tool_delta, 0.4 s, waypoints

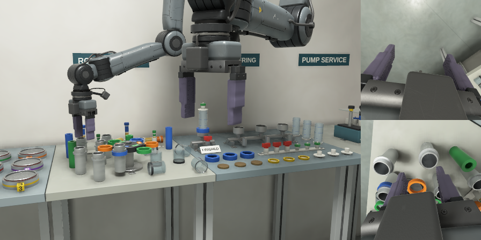R -333 252 1119, 1 100 0, -78 1 63, 56. L 52 93 576, 0 100 0, -72 0 69, 94. Base. Camera 394, 0 18 98, 100 0 0

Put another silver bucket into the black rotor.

R510519525499501507500 L500500500500500500500 B500500500
